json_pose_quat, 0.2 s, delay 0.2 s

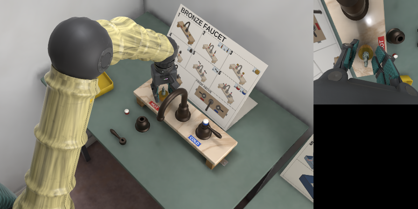R 707 -355 111, 0 0 -100, -51 86 0, 45. Camera -13 -563 1129, 54 18 -82, 29 -96 -1
{"arm": {"position": [0.707, -0.355, 0.111], "rotation": [0.001, 0.264, -0.964, -0.002], "gripper": 0.045}}

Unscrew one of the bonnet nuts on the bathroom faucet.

{"arm": {"rotation": [0.001, 0.011, -1.000, 0.001]}}
